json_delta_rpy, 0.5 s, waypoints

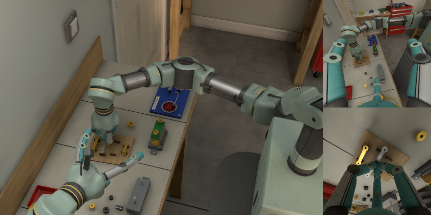R 610 -165 50, 3 0 -100, -100 -9 -3, 0, tips 0 -10 146, 4 3 145, -6 3 146. L 475 94 340, -16 -93 -34, -91 0 42, 142, tips 0 82 147, 71 -41 147, -71 -41 147. Camera 202 615 1158, 18 -65 -74, -96 -27 1

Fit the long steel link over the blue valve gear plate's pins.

{"right": {"position": {"x": -83.6, "y": -130.6, "z": 51.8}, "rotation": {"roll": -4.1, "pitch": -28.4, "yaw": -1.3}, "grip": 0.18, "thumb": {"thumb_x": 0.0, "thumb_y": 22.6, "thumb_z": -14.7}, "index": {"index_x": -24.9, "index_y": -15.5, "index_z": -23.5}, "middle": {"middle_x": 26.8, "middle_y": -16.2, "middle_z": -24.1}}, "left": {"position": {"x": -0.9, "y": -1.2, "z": 0.4}}}
